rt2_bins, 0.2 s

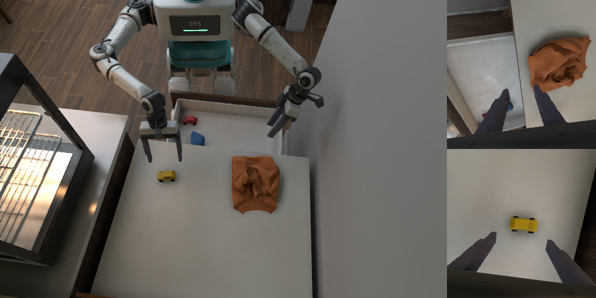R 644 -124 814, 30 1 -95, 0 -100 -1, 105. L 562 288 880, 12 -35 -93, 98 -11 17, 50. Base. Camera 1189 69 1829, -49 3 -87, 3 100 1

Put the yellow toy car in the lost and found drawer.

0 139 127 124 126 126 138 47 128 128 128 128 128 128 155 128 128 128
